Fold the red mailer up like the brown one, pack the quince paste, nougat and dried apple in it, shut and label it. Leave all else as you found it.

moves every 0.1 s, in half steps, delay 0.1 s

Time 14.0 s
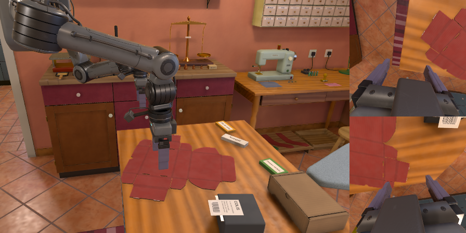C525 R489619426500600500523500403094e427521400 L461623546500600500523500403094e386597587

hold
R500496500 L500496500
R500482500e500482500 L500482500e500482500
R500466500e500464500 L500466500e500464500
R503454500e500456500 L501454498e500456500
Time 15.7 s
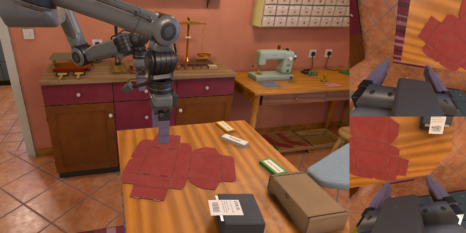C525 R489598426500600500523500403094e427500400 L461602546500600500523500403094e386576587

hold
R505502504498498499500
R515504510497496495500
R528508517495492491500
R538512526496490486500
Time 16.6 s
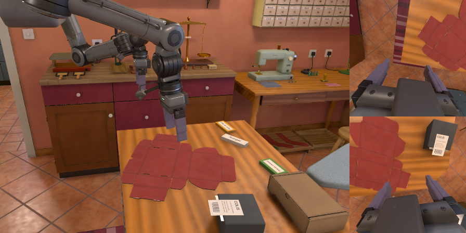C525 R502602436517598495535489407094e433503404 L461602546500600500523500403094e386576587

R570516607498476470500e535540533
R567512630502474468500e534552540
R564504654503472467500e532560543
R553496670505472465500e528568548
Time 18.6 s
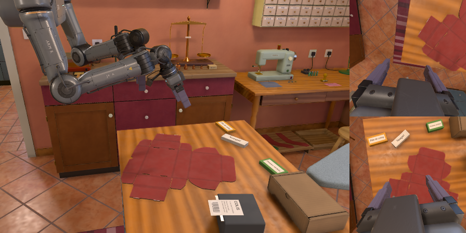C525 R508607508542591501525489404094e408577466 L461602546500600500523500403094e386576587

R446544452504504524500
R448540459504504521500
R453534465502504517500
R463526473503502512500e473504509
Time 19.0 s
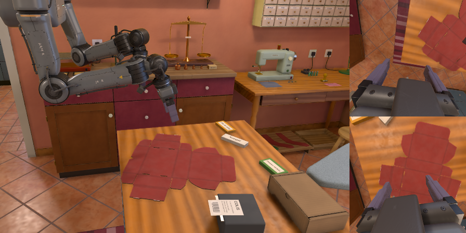C525 R496617497526596504524497403094e396580474 L461602546500600500523500403094e386576587

R472518480503502510500e481502505
R482512491
R494504495500500503500
hold
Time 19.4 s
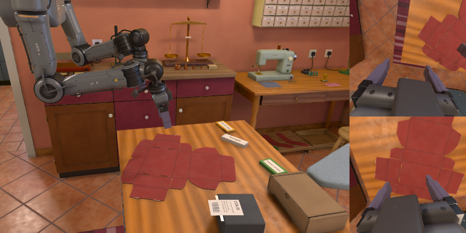C525 R490621494520598505523500403094e391581476 L461602546500600500523500403094e386576587

hold
hold
hold
B502495493
B506484479
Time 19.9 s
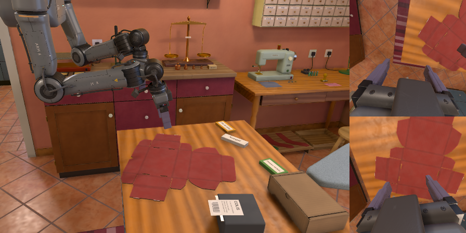C525 R490621494520598505523500403094e391581477 L461602546500600500523500403094e386576587

B510471463
B514461449
B516453440
B517449435
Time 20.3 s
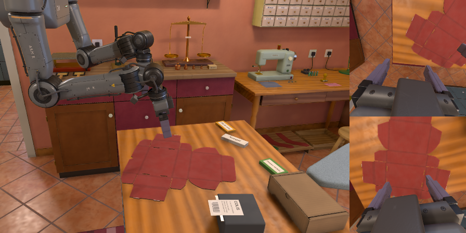C525 R492621470520598503513500401094e391581464 L468602525500600500513500401094e398576574

B517450435
B515454440
B513462451
B510472464
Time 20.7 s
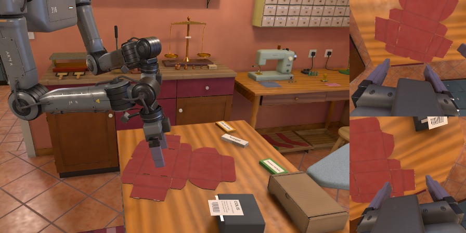C525 R489620426521598499493500400094e389581440 L476601484500600500493500400094e417576546

R501502506 B505485480
hold
hold
hold
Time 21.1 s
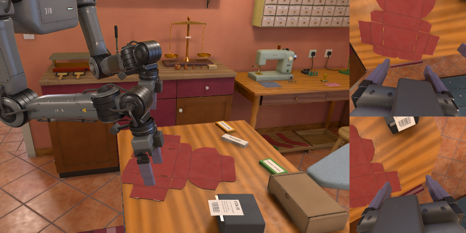C525 R485621410520598497486500401094e387581431 L477601469500600500486500401094e422576535

hold
hold
hold
R526510516499500494460 L536522516499500492460
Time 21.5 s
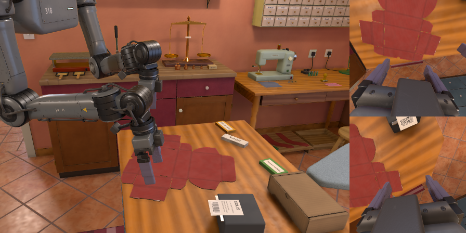C525 R485621411520598497486500401094e387581431 L476602470500600500486500401094e422576536

R553522530497500488460 L570544531497500482460
R565526537497500485460 L584550539497500478460
R564526536500500484500 L584550536497500478460
R564524536500500484460 L585550535496500476460
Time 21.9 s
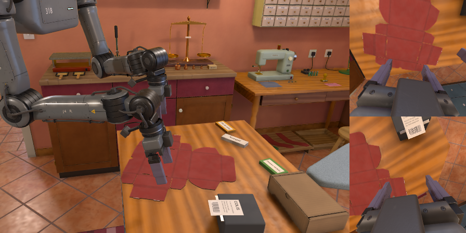C525 R495625416527596496486500401091e390580430 L489609475511599499486500401074e423576541

R564524538498500483460 L585550537496500476460
R563526537497500485460 L585550537496500476460
R564526536497500485460 L585548535496502476469
R565526537498500483466 L587548536496500476500
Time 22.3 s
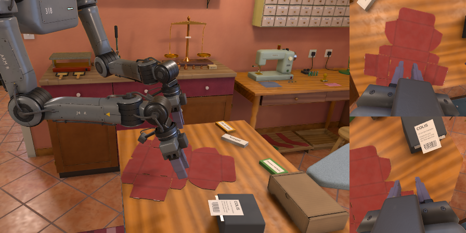C525 R509630424538592494486500401034e398579430 L508621483527596496486500401016e426576546

R563528537498500483500 L585548537496500476500
R556536532500500484500 L582552535497500475500
R550548524498500486500 L579556532497500478500
R539558516 L567568525497500482500
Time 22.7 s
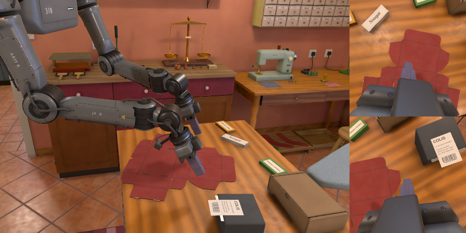C525 R523637431549587493486500401000e407577432 L526632491544590494486500401000e430575548

R528562510 L553576517497500488500
R516554502 L534574509
R507542501 L517562501500500497500
R502524501 L506536499
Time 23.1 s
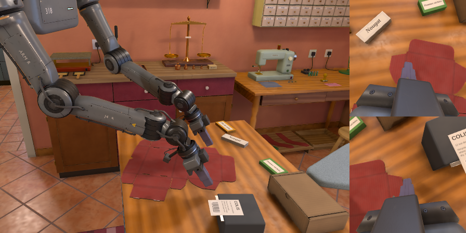C525 R530650434552585492485500401000e416574434 L538648495552585493486500401000e437572544

L501510498
R500500500
hold
L500502500
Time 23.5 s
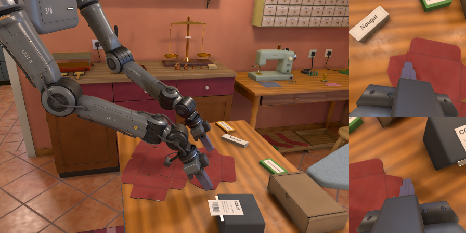C525 R530653434552585492486500401000e418573434 L539653495552585493486500401000e439570542

R502506501 L500508500500502500500
R502514501 L503512500
R500516503500502497500 L502514501
R501514506 L502516501
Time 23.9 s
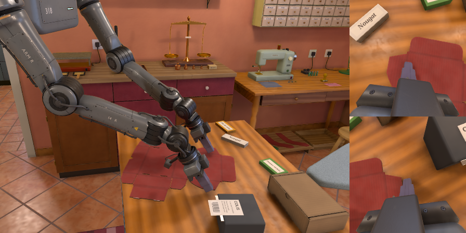C525 R530655434552585492485500401000e419572434 L540655495552585492485500401000e440570541

R502508517500500500500 L500516500
R504500527 L500514500
R504492521
R499484517
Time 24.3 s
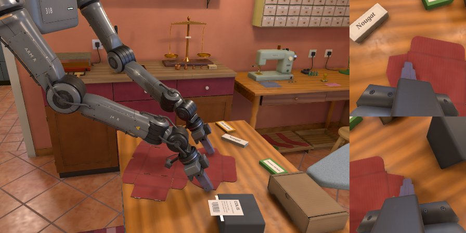C525 R531656437553584491484499401000e420571436 L541656495553584492485500401000e441569540

R501472518
R500466523
R502466530
R503468538 L491514498
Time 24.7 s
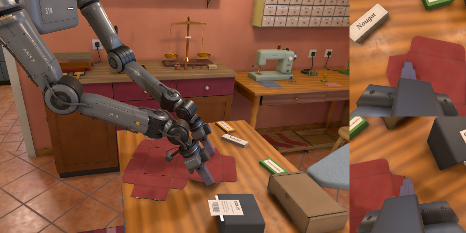C525 R531650439553584491484499401000e418573436 L541656495553584493485501401000e441569540

R504476547
R506488551
R504502552506498499500
R504514549510498500500
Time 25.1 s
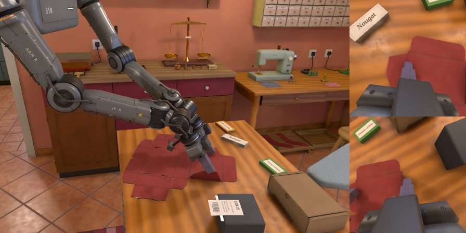C525 R533645447553584491484499401000e418572440 L541656495553584493485501401000e441569540

R502530540517500498500
R501540531524500499500
R498546516527500498500
R495544503524502499500 L492512504
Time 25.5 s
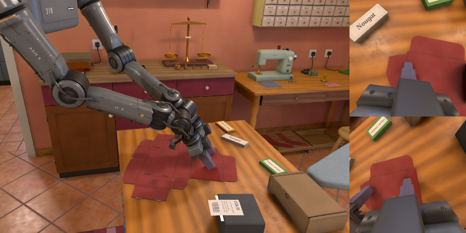C525 R535648457555584503486513402000e420571444 L541656495553584492485500401000e441569540

R494532501514500498500 L495496529
R496518502 L501480557
R496512502 L508478573
R500508500 L509492566
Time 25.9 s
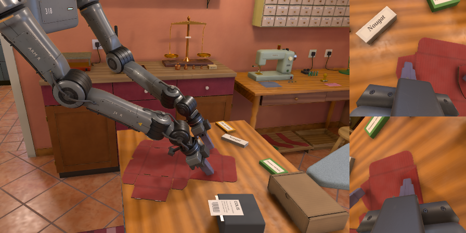C525 R534655458556582512486524404000e423570443 L541653503553585492485500401000e439571545

R498508499 L506510551
R497512498 L505516535
L503516515
R496512499 L500514497
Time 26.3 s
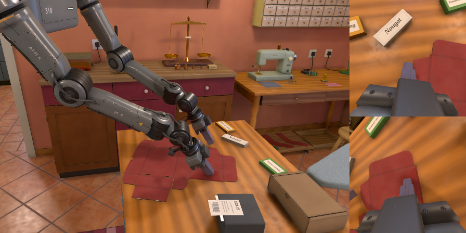C525 R535655458556582512486524404000e423569443 L542655514552585492485500401000e438572552

L496510479
L494502472
L496494476
L495484483
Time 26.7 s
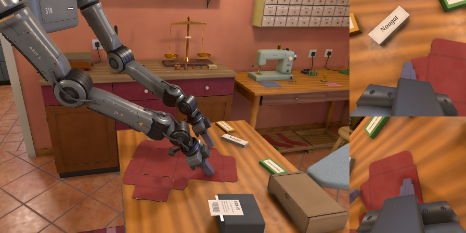C525 R535655458556582512486524404000e423569443 L542656511552585493485501401000e439571549

L495472483
L495466478
L494466469
L493468461e497502500
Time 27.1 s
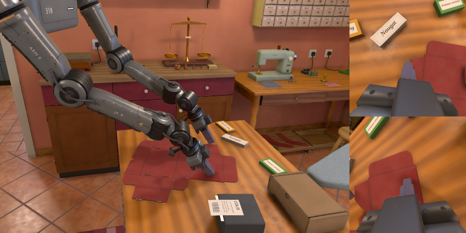C525 R535655457556582512486524404000e423569443 L542650508552585493485501401000e437572550

L491476454
L490488451
L488502447494502501500
L489516450490502503500
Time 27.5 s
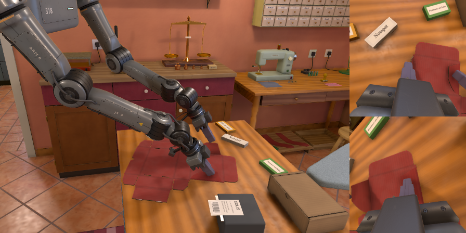C525 R535655457556582512486524404000e423569443 L541645499553585492485500401000e437572549

L492526458482500503500
L493530467475500503500
L495534478473500504500
L494532488476500504500
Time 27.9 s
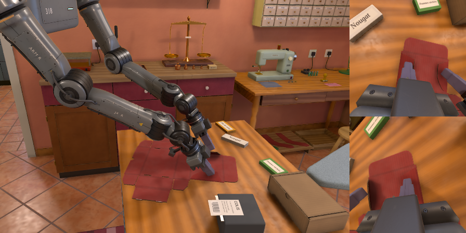C525 R535655457556582512486524404000e423569443 L539650490551584479485485402000e437572543

L495526496485500503500
L497520500
L498512503
R493506505 L498502503
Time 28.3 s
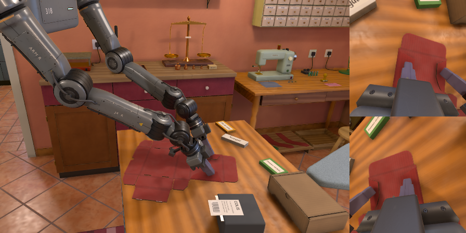C525 R535655457557582512486524404000e423569443 L539655489549582471485476404000e439570541

R495472506498500503500e484508498 L496472499506500499500
R494432511493500505500e467516494 L495436496508500499500
R490412503489500507500 L495420493510500503500
R480420489490498510500 L489428501514500508500
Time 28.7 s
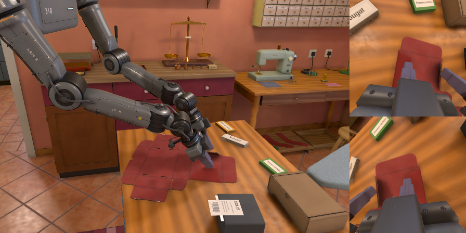C525 R534648459555583510485521403000e419571442 L538648489549583474485479403000e435572543

R457452468490498513500 L465454515515502510500
R430486447489500514500 L439480528515502510500
R417504437489500514500 L424498534515502510500
R420508436490498513500 L426506535514502511500
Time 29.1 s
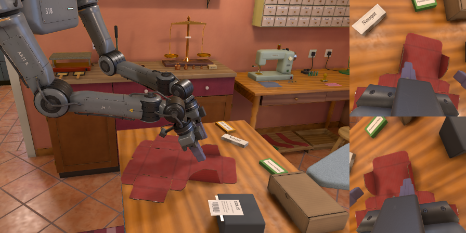C525 R522637450546589502484511402000e410576438 L528637493543589484485490402000e430575547

R425512437490498513500 L434520534514500511500
R426522439490500513500 L438536533515500510500
R443546449493500509500 L456554523511502506500
R466570463495500506500 L482566513503500502500
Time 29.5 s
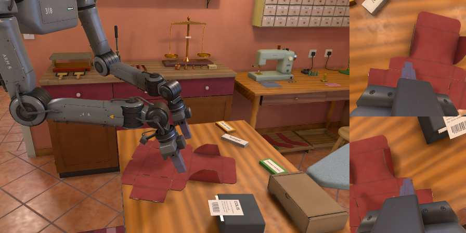C525 R505641437538593496485502401000e396580431 L514643500536593494485499401000e422578555

R491574480 L498562506
R503560492 L506546499
R506534499 L506524499
hold
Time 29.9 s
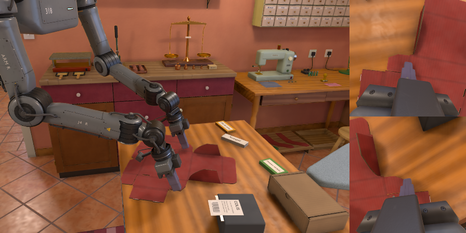C525 R503654433536593495485500401000e396580430 L513654501535593495485500401000e422578554

hold
hold
R499506494 L502508491500502500500
R499512494499502502500 L504516485
R502510507 L504516488
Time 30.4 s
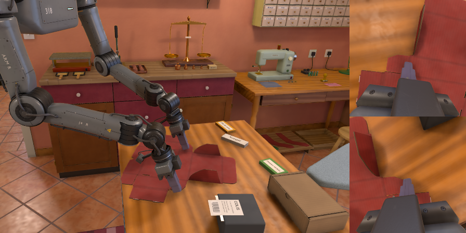C525 R503656433536593495485500401000e397580430 L513656501535593494484500401000e423577553

R507500523 L501514498
R503490522 L498516503
R499480517 L494516501
R498468522
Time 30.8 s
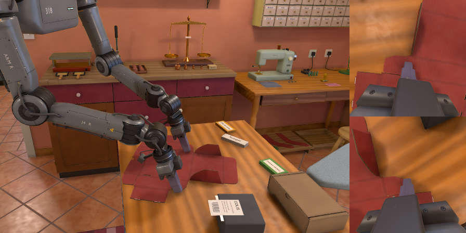C525 R504656434535593493483499401000e398579430 L515657499536593494484500401000e424577552

R500458528
R503456538
R504462547
R505474555
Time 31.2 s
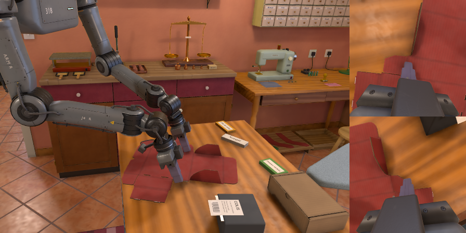C525 R504647438535593493484499401000e397579430 L515657499536593495484500401000e424577552

R507486559
R507502562506498499500
R507516559510498497500
R504534552517500498500
